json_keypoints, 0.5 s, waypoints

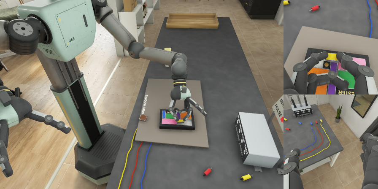R 475 -536 1265, 81 -20 -56, -15 -98 13, 126, tips 0 -75 145, 23 74 147, 0 74 147, -23 74 147. L 706 -70 991, 32 -69 -65, -91 -42 0, 16, tips 0 21 146, 23 -104 128, 0 -13 146, -23 22 98. Base. Camera 839 -632 1634, -39 65 -66, 89 46 -7
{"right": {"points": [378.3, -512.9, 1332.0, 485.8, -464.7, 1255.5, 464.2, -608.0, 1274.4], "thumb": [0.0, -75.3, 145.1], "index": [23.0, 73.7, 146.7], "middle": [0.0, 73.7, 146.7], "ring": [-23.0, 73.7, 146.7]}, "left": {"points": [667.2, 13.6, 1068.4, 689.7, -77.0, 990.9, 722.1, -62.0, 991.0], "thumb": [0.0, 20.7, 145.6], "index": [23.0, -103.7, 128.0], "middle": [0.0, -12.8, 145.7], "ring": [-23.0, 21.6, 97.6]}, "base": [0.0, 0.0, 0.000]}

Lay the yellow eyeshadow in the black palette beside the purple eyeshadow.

{"right": {"points": [378.4, -512.8, 1331.9, 485.9, -464.7, 1255.4, 464.3, -607.9, 1274.6], "index": [23.0, 73.6, 146.8], "middle": [0.0, 73.6, 146.8], "ring": [-23.0, 73.6, 146.8]}, "left": {"points": [677.3, 14.3, 1067.5, 701.5, -73.8, 989.0, 721.2, -66.0, 989.2], "thumb": [0.0, 15.2, 144.1], "index": [23.0, -103.9, 127.8], "middle": [0.0, -5.7, 142.7], "ring": [-23.0, 21.6, 97.7]}, "base": [0.0, -0.1, 0.000]}
